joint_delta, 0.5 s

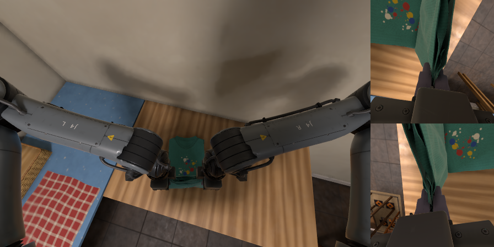R joints 97 26 -105 136 -70 5 110, 245 -76 236, -19 7 -98, 98 -1 -19, 9. L joints 98 25 -106 136 -68 5 110, 244 71 235, -19 -7 -98, -98 0 19, 9. Torso joints 649. Base. Head 0 66. Camera 220 0 819, 41 0 -91, 0 -100 0

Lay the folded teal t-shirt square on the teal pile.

R504502505503498508501496 L503502506503497506504496 T487 B500500500
